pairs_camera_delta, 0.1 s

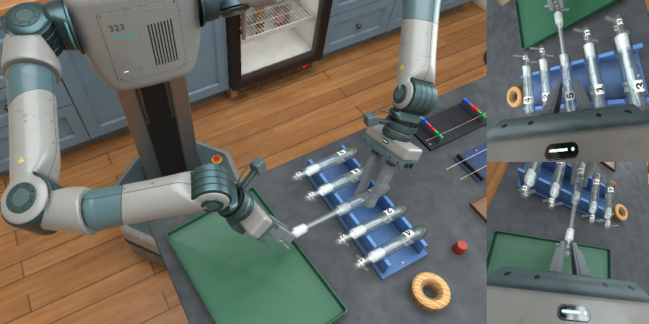R 93 160 914, 59 44 68, 47 50 -73, 17. L 291 85 979, -27 86 43, -43 -51 75, 29. Camera 904, -1 -59 -81

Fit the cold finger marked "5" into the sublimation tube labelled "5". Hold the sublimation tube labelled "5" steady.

R: position x=+40 y=-17 z=+12 rotation rx=-0.1 ry=+0.2 rz=-0.1 grip=-17 | L: position x=+0 y=+0 z=+0 rotation rx=+0.0 ry=+0.0 rz=+0.0 grip=-29
